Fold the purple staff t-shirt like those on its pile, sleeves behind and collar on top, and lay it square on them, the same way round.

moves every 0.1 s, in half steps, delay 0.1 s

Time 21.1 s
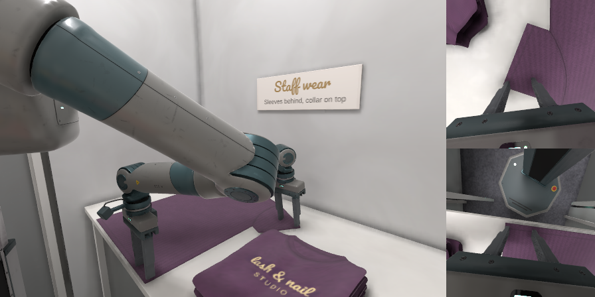C510 R444611391500600500434500575061e511526344 L561611452512599510434500575059e470530428

R497506499500500500497 L498506501
R497504499500500500509
R498506501
hold
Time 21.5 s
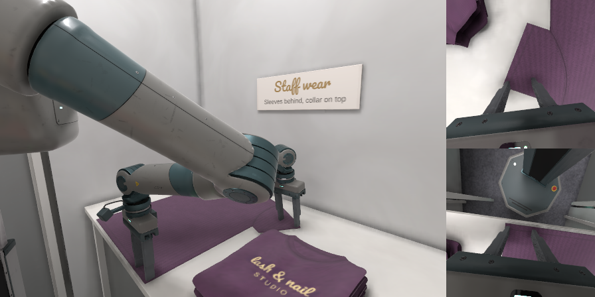C510 R444611390500600500434500575060e511526343 L561611453512599510434500575059e471529428

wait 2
L496504500
R498504501500500500494 L494504502500500500495
R496504501 L493504503
R495504504500500500494 L491504506500500500494
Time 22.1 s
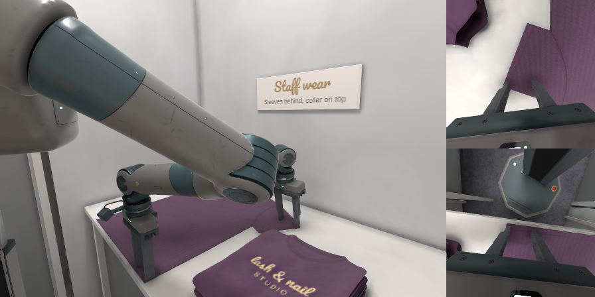C510 R444612391500600500433500575054e511526343 L561611453512599510434500575054e471529429

R493504505 L490504506
R492502507499502498494 L490506506500500500494
R492504507 L490506506
R492504507500500500494 L490504506500500500494
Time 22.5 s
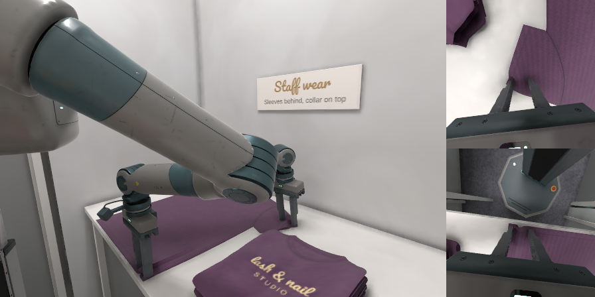C510 R443612391500600500434500575042e511526344 L560611453512599510434500575042e470530429

R492504507 L488506507
R492504507500500500494 L488506507500500500494
R490502508 L488506507
R490502508500500500495 L488506507500500500494
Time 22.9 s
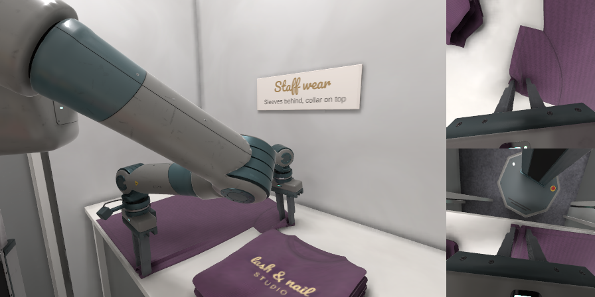C510 R443612392500600500434500575030e510527345 L559611454512599510434500575030e469532429

R490504508 L488506507
R492504507500500500494 L490506506500500500494
R491504506 L490506506
R491502506500500500493 L490506506500500500494
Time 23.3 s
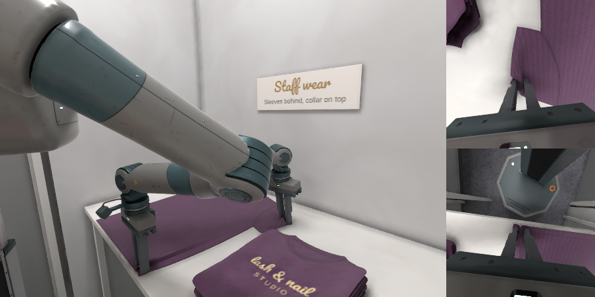C510 R441612393500600500434500575019e509527346 L558611456512599510434501575018e468533429

R492504507 L488506507
R492504507500500500496 L488506507501500502496
R492502507 L488506507
R492502507500500500495 L488506507501500502495
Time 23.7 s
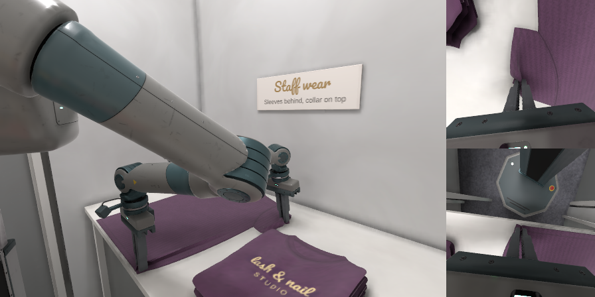C510 R441612394500600500434500575006e509527348 L557611457513599510434501575007e467534429

R492504507 L488506507
R491504506
hold
R494502502 L493506503
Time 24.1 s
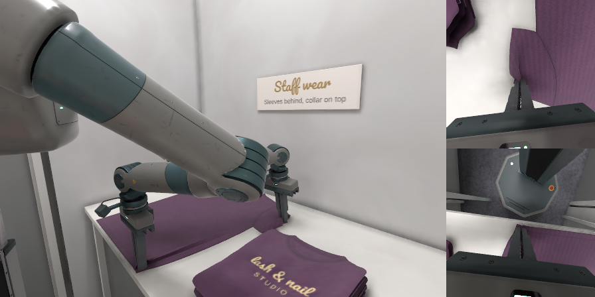C510 R440612395500600500434500575003e508528349 L557611457512599510434501575004e466535429

hold
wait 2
L491502506
R496500501 L487496510
R496496501 L481486516
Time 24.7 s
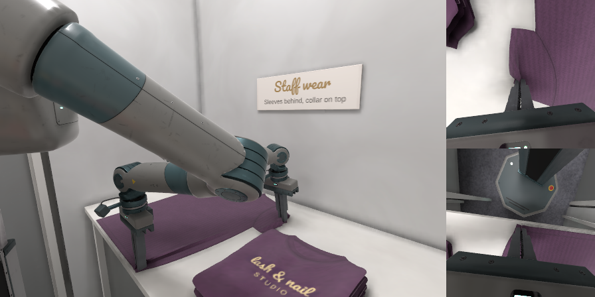C510 R439611396500600500434500575003e508528349 L556611458512599510434501575004e466535429

R495492504 L476476522502500499500
R493486505 L472462526
R491484506 L467452532503500497500
R491482506 L463448538
